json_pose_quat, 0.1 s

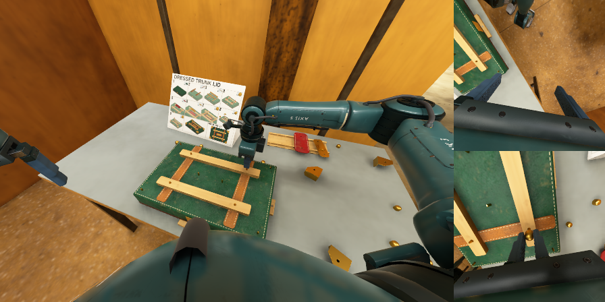R 449 -151 129, -1 -1 -100, 87 -49 0, 18. L 310 331 303, 1 0 -100, -34 94 0, 110. Base. Head -10 45. Camera 109 -14 547, 70 -12 -71, -17 -98 0
{"right": {"position": [0.449, -0.151, 0.129], "rotation": [0.003, 0.864, 0.503, -0.007], "gripper": 0.018}, "left": {"position": [0.310, 0.331, 0.303], "rotation": [0.003, -0.171, 0.985, 0.000], "gripper": 0.110}, "base": [0.000, 0.000, 0.000], "head": [-0.174, 0.787]}

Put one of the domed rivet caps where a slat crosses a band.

{"right": {"position": [0.449, -0.152, 0.121], "gripper": 0.000}, "head": [-0.173, 0.785]}
